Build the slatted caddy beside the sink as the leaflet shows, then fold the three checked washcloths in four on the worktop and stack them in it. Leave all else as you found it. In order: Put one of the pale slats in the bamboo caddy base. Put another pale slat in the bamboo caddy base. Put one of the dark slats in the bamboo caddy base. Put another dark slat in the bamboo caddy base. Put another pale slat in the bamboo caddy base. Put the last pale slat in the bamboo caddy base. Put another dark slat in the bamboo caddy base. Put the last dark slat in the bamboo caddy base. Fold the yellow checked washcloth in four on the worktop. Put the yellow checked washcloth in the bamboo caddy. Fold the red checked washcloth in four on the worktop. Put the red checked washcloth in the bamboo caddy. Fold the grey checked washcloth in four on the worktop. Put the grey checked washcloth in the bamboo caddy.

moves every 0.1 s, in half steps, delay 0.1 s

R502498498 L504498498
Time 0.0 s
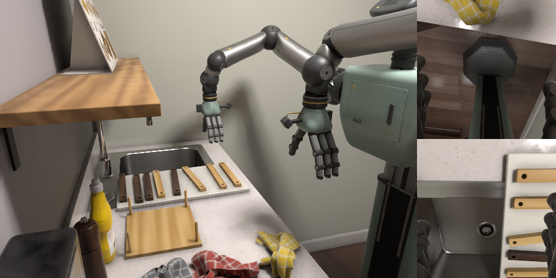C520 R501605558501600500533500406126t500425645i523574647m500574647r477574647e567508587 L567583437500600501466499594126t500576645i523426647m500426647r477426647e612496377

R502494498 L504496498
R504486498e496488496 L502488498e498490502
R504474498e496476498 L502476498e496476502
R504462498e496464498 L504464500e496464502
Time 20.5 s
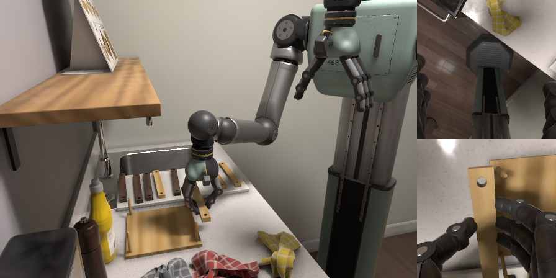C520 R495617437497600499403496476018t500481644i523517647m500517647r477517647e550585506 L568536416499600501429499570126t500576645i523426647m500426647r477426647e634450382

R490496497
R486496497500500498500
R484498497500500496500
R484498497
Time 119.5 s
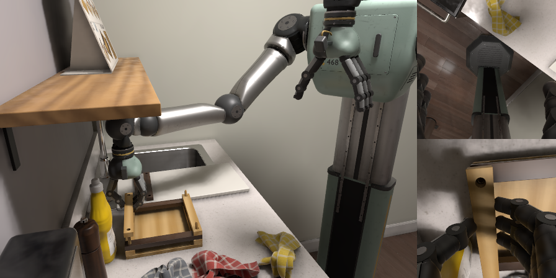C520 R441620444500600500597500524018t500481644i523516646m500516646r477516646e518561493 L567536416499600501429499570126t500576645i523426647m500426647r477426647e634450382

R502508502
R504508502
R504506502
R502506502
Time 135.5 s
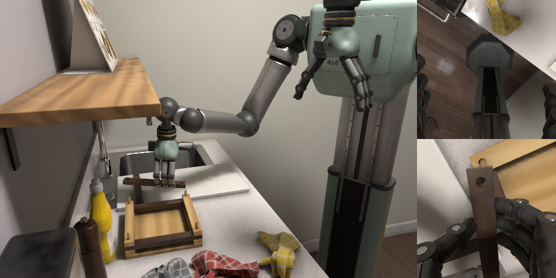C520 R467615467495600499496498400018t500481645i523516646m500516647r477517646e536582520 L567536416499600501429499570126t500576645i523426647m500426647r477426647e634450382

R522496456502474498500
R523498450502480498500
R523500444500484498500
R521500440500488498500
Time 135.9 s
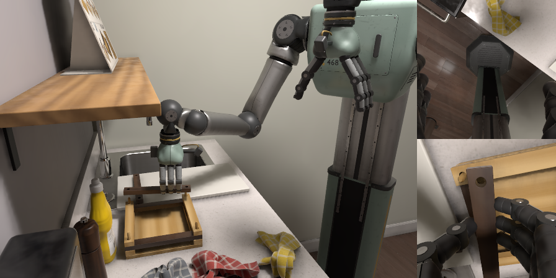C520 R472615455497600499516500401018t500481645i523516646m500516647r477517646e537582513 L567536416499600501429499570126t500576645i523426647m500426647r477426647e634450382

R521500440500490498500
R519500441500492498500
R517500445500494498500
R515500449
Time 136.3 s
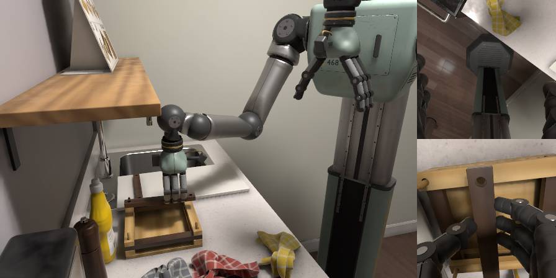C520 R475615444499600500522500402018t500481645i523516646m500516647r477517646e536580506 L567536416499600501429499570126t500576645i523426647m500426647r477426647e634450382

R512500453500498500500
R512502455
R510502457500500498500
R509502463
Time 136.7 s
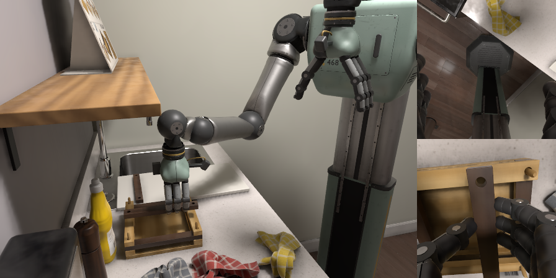C520 R478616433499600500523500403018t500481645i523516646m500516647r477517646e536577499 L568536416499600501429499570126t500576645i523426647m500426647r477426647e634450382

R509500469
R506498478
R505498488
R502498496
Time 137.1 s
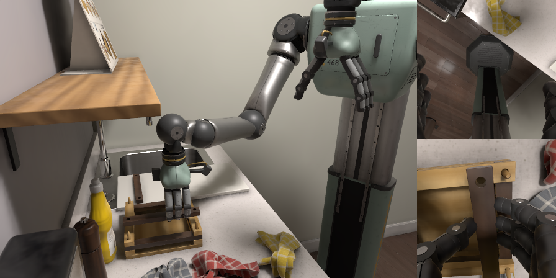C520 R479616427500600500523500403018t500481645i523516646m500516647r477517646e536575493 L568537416499600501429499570126t500576645i523426647m500426647r477426647e634450382

hold
hold
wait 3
R500498502
hold
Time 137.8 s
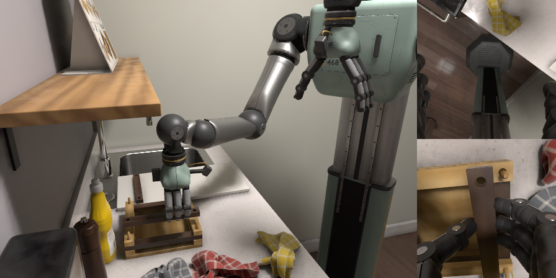C520 R479617427500600500523500403018t500481645i523516646m500516647r477517646e536575492 L568536416499600501429499570126t500576645i523426647m500426647r477426647e634450382

hold
hold
R504498500
R504498496
R505500492
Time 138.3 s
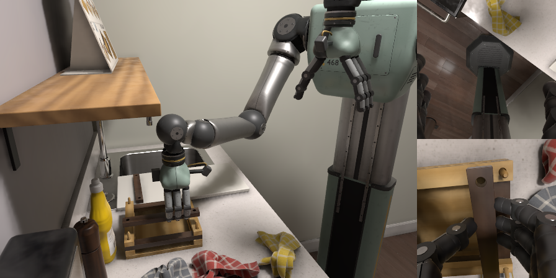C520 R479617426500600500523500403018t500481645i523516646m500516647r477517646e536575492 L568536416499600501429499570126t500576645i523426647m500426647r477426647e634450382

R505500488
R505500484
R508498483
R507500485
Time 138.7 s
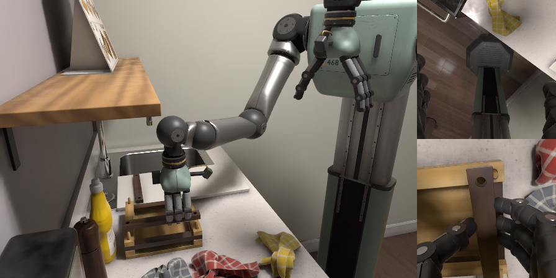C520 R480617423500600500523500403018t500481645i523516646m500516647r477517646e536573490 L568536416499600501429499570126t500576645i523426647m500426647r477426647e634450382

R505498488
R505498492
R504498496
R502498498
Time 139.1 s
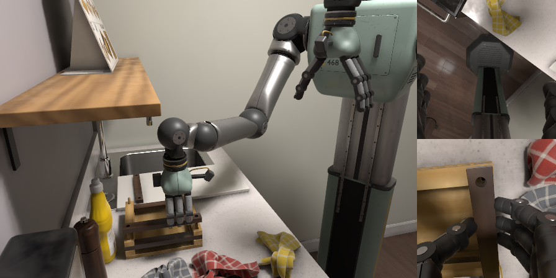C520 R480617421500600500523500403018t500481645i523516646m500516647r477517646e537573488 L568536416499600501429499570126t500576645i523426647m500426647r477426647e634450382

hold
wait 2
R502500502
hold
R502502502t500526487
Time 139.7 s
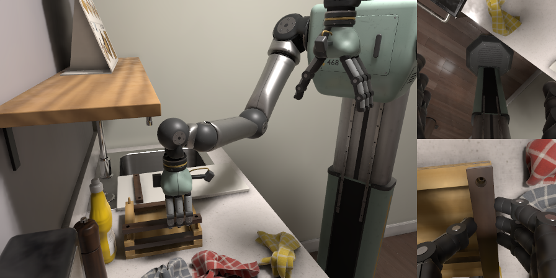C520 R480618420500600500523500403018t500481645i523516646m500516647r477517646e537572488 L568536416499600501429499570126t500576645i523426647m500426647r477426647e634450382

R502504502
R502506502498498502500
R502506502
R502508502500500500500
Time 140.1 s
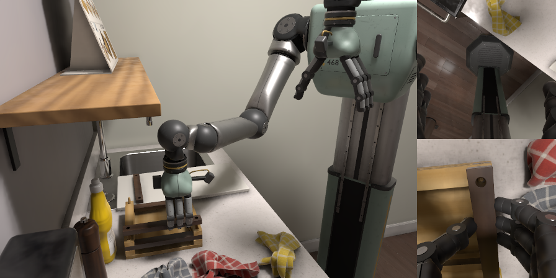C520 R480619420500600500524500403018t500481645i523516646m500516647r477517646e537573488 L568536416499600501429499570126t500576645i523426647m500426647r477426647e634450382

R502508502
R502508502
R502508502
R502508502
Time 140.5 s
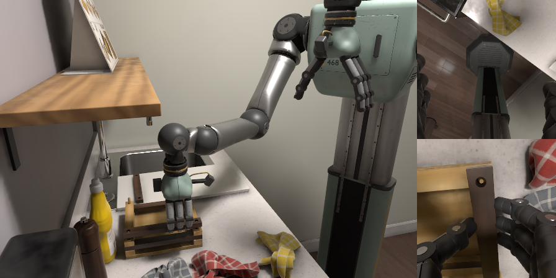C520 R480621420500600500524500403018t500481645i523516646m500516647r477517646e538573488 L568536416499600501429499570126t500576645i523426647m500426647r477426647e634450382

R502506502
R502506502
R502504502
R502502502
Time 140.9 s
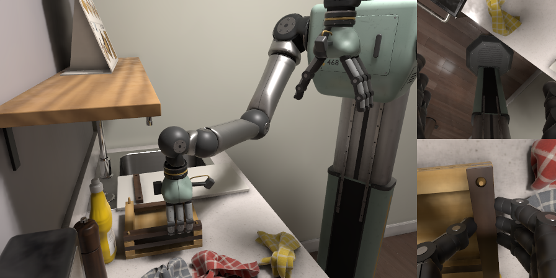C520 R480623420500600500524500403018t500481645i523516646m500516647r477517646e538573488 L568536416499600501429499570126t500576645i523426647m500426647r477426647e634450382

R502502502
hold
hold
Rt500514495i500492497m500492497r500492497
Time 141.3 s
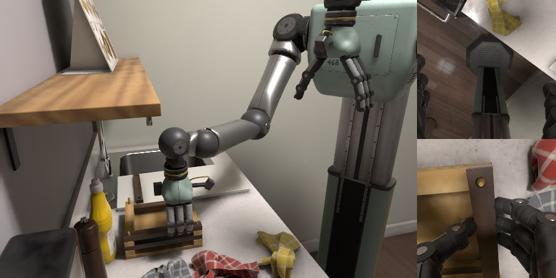C520 R480623420500600500524500403018t500481645i523516646m500516647r477517646e539573488 L568536416499600501429499570126t500576645i523426647m500426647r477426647e634450382

Rt500499500i500499500m500499500r500499500
Ri500501500m500501500r500501500
hold
Rt500500499i500501500m500501500r500501500
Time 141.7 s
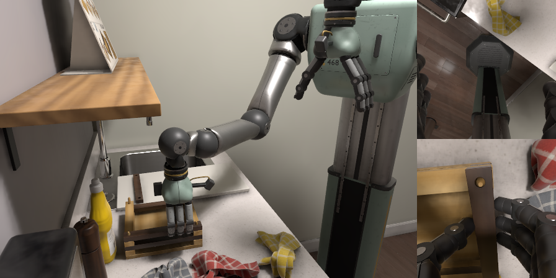C520 R480623420500600500524500403021t500478645i523517647m500517647r477518647e539573488 L568537416499600501429499570126t500576645i523426647m500426647r477426647e634450382

Ri500501500m500501500r500501500
Rt500496500i500506500m500505500r500505500
Rt500492500i500508500m500508500r500508500
hold
Rt500497500r500504500
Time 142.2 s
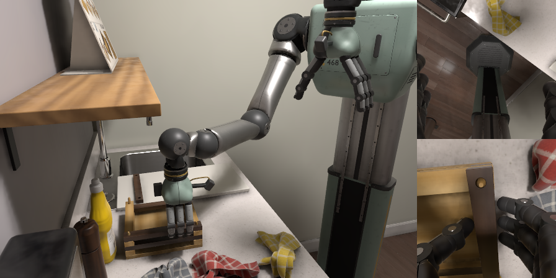C520 R480624420500600500524500403029t500475645i523522647m500522647r477522647e539573488 L568536416499600501429499570126t500576645i523426647m500426647r477426647e634450382

hold
hold
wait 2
R502494502
R502490502
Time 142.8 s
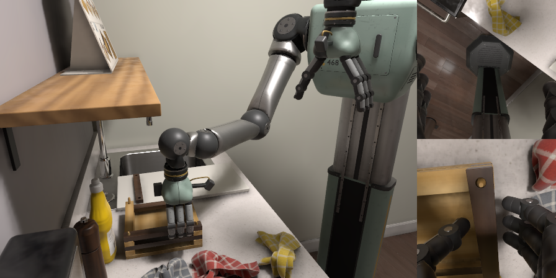C520 R480624420500600500524500403036t500472645i523526647m500526647r477526647e539573488 L568536416499600501429499570126t500576645i523426647m500426647r477426647e634450382

R502484502
R502478502
R497474508498502500500
R493474515500506500500
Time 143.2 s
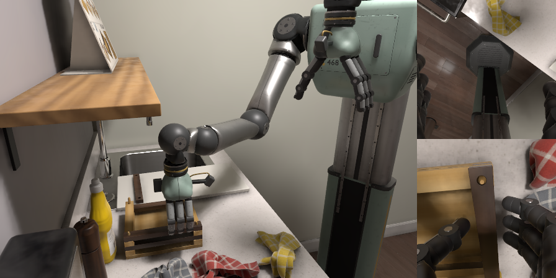C520 R480620421500600500523500403036t500472645i523526647m500526647r477526647e538573488 L568536416499600501429499570126t500576645i523426647m500426647r477426647e634450382

R484480527500512500500
R477484536500516500500e479494512
R470490548500522500500
R465494553500526500500
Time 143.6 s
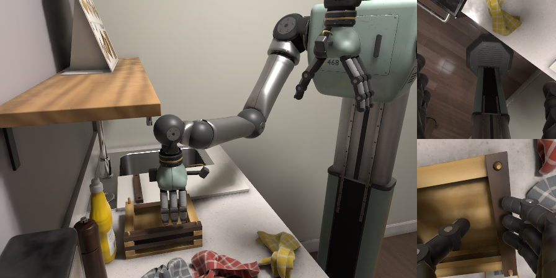C520 R475616428500600499511499401036t500472645i523526647m500526647r477526647e534573492 L568536416499600501429499570126t500576645i523426647m500426647r477426647e634450382

R465498557500528500500
R469498555500530500500
R471498552500532500500
R473500552502534500500
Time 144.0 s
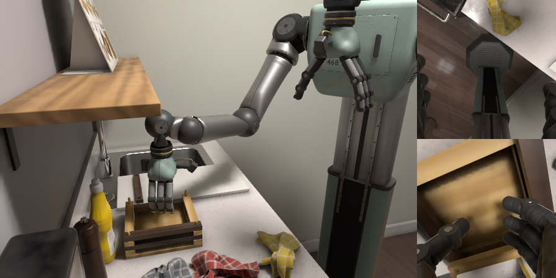C520 R467616440500600499489499401036t500472645i523526647m500526647r477526647e531574498 L568536416499600501429499570126t500576645i523426647m500426647r477426647e634450382

R475500552500536500500
R475500552500536500500
R475500550500536500500
R475500552500536500500
